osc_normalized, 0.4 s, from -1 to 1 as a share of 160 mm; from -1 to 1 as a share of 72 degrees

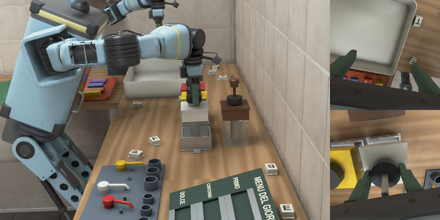R 518 -240 178, 0 0 -100, 11 -99 0, 54. L 383 404 291, 0 0 -100, -2 -100 0, 110. Base. Camera 481 -1792 684, -4 94 -33, 100 2 -6

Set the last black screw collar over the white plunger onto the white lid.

[0.000, -0.003, -0.001, -0.003, -0.001, -0.627, 0.11, 0.000, 0.000, 0.000, 0.000, 0.000, 0.000, -1.00, 0.000, 0.000, 0.000]
